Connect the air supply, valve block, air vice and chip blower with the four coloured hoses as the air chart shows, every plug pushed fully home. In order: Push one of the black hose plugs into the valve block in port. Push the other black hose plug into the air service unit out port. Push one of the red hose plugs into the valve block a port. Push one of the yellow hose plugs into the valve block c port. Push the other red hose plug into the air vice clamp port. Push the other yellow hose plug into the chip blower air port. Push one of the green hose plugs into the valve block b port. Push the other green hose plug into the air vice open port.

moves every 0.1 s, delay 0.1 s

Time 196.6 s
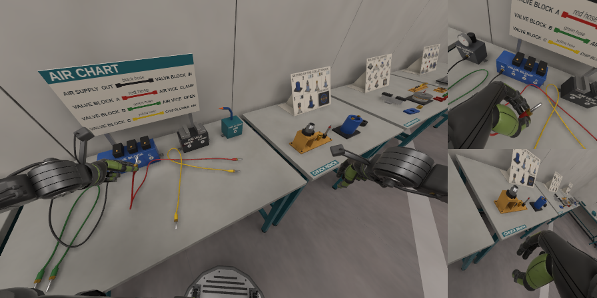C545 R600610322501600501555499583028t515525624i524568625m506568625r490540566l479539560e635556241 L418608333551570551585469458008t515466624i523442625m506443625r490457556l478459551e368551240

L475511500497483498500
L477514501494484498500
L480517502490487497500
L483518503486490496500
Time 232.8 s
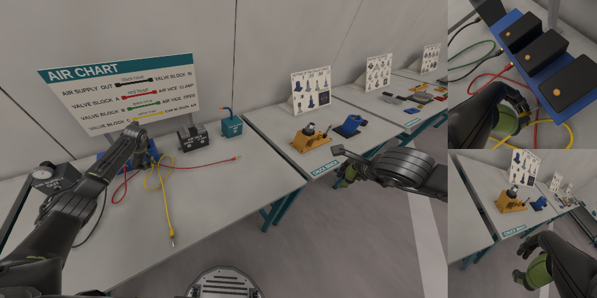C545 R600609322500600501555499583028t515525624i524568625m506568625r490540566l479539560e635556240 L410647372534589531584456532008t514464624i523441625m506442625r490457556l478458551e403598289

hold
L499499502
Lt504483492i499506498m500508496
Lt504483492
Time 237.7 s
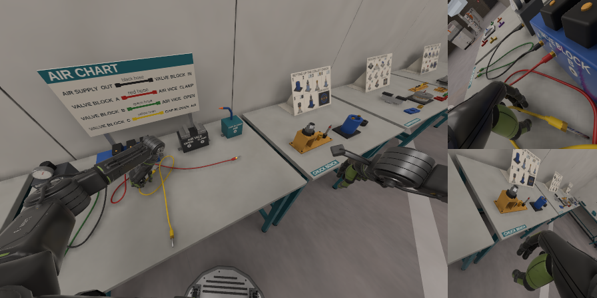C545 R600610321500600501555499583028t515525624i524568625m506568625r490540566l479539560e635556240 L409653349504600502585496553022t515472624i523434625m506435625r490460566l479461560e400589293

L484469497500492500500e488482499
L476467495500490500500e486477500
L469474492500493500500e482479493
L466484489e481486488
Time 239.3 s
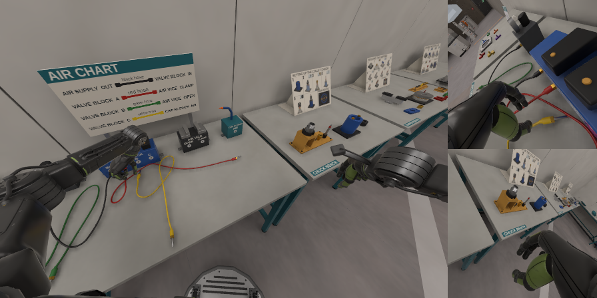C545 R600609322501600501555499583028t515525624i524568625m506568625r490540566l479539560e635555240 L395645353504600501592496539027t515474624i523432625m506432625r490460566l479461560e394581291

L502518517501517500500
L501519511501513500500
L501519505501507500500
L500515502500503500500
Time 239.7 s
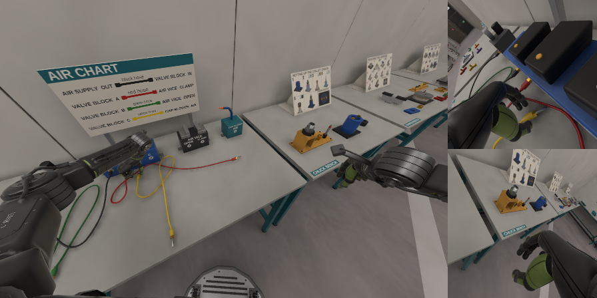C545 R600609322500600501555499583028t515525624i524568625m506568625r490540566l479539560e635556240 L395653359504600501598496521027t515474624i523432625m506432625r490460566l479461560e397584293

L500512500500501500500
hold
hold
L499503499
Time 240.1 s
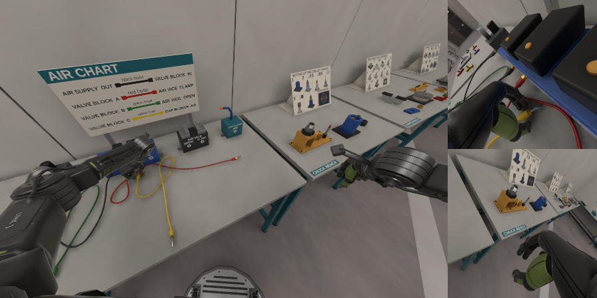C545 R600609322500600501555499583028t515525624i524568625m506568625r490540566l479539560e635556240 L395656360503600501598497520027t515474624i523432625m506432625r490460566l479461560e398585294

hold
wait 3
L499502500494500499500t500495500i500505500m500505500
L499501501488500499500
L500501501492500498500t500495500i500505500m500505500
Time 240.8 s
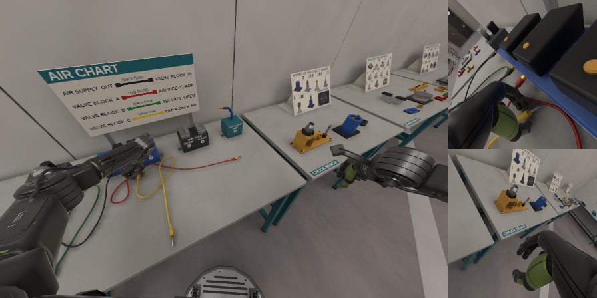C545 R600609322500600501555499583028t515525624i524568625m506568625r490540566l479539560e635556241 L395656360502600494598499520023t515472624i524435625m506434626r490460566l479461560e403585297

Lt500496500i500505500m500506500
L498500498500500499500t500496500i500505500m500505500
Lt500496500i500505500m500506500
Lt500501500i500506500m500506500
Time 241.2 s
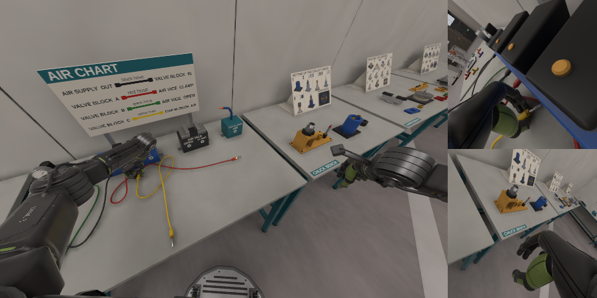C545 R600609322500600501555499583028t515525624i524568625m506568625r490540566l479539560e635556240 L395656359503599489598499520013t515468624i524440626m506440626r490460566l479461560e403585297

Li500500499m500504500
L500499499t501488497i499507498m500506497r500500499l500500499
Lt502476492i498511496m500510494r500500497l501500497
Lt503469487i497515494m499513492
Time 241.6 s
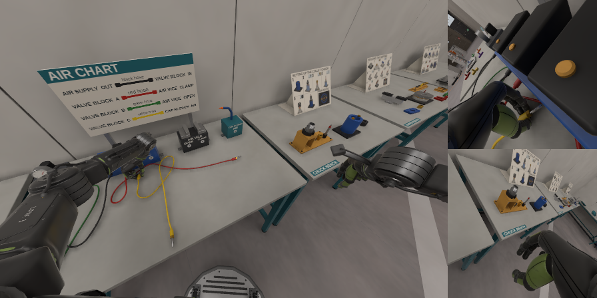C545 R600609322500600501555499583028t515525624i524568625m506568625r490540566l479539560e635556240 L395656359503599489598499520010t515468624i524443625m506443626r490460566l479461559e403585297

Lt503470488r500500497
Lr499500497l501500497
hold
Lr500500497
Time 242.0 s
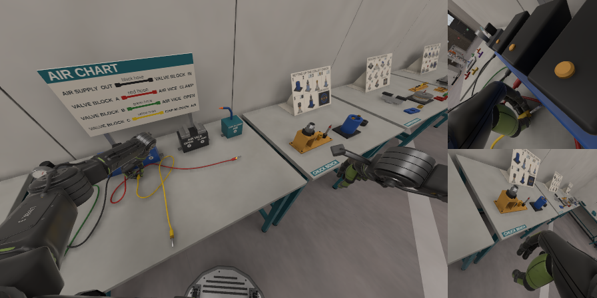C545 R600609321500600501555499583028t515525624i524568625m506568625r490540566l479539560e635556240 L395656359504599489598499520008t514467624i523444625m505444625r490460562l479461556e403585297

Lm500513493r500499497l500500498
hold
hold
Lr500499498l500499498
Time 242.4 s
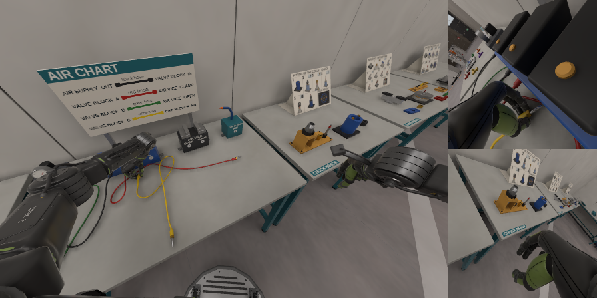C545 R600609321500600501555499583028t515525624i524568625m506568625r490540566l479539560e635556240 L395656359504599489598499520008t514467624i523444625m504444625r490459558l479460552e403585297

hold
hold
Lr499499498l500499499
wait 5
R482503509502496504500 L503496496
R465508519503492507500 L507492492501499498500
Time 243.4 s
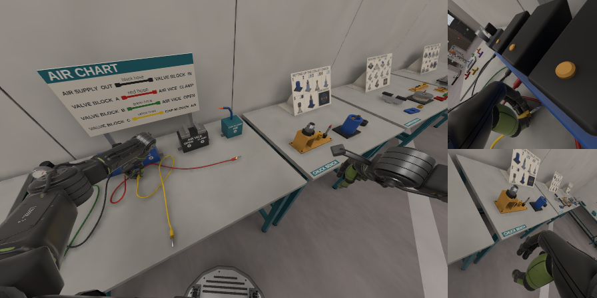C545 R597610323498600502553499585028t515525624i524568625m506568625r490540566l478539560e635555242 L396655359503599489598499520008t514467624i523444625m504444625r489458556l478459551e402585297

R459509523504491508500 L513488489503496494500e485493492
R459509523504491508500 L517487487505493491500
R459509522504491509500 L520486486506492489500
R460509522505491509500 L522487488506492488500
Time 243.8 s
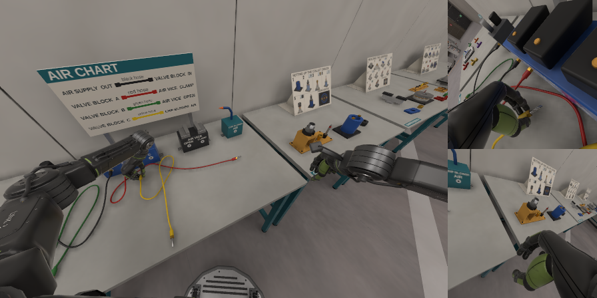C545 R579615334485599506541501591028t515525624i524568625m506568625r490540566l478539560e632555256 L403650354516599497595486528008t514467625i523444625m504444625r489458556l478459551e395582291

R460509522505491509500e489502530 L524489492507491487500
R460509523504491509500e487502531 L524492495509490487500
R460509524503490509500e484503531 L525493497510490487500
R460510523502490509500 L523494497508491488500
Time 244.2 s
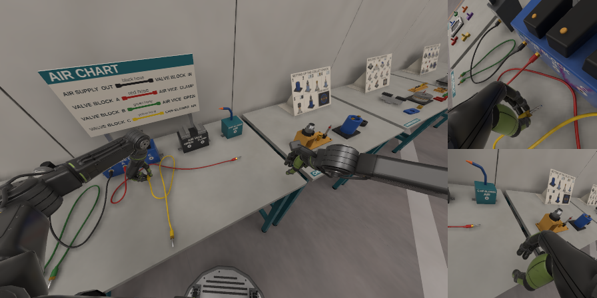C545 R560620345471595508527500596028t515525624i524568625m506568625r490540566l478539560e626556269 L415647352533593514585464538008t514467625i523444625m504444625r489458556l478459551e390583286

R461508523502491509500 L514495498505494492500
R461508523503491510500 L505497499
R460510524503491510500 L501499499
R461510524502491509500
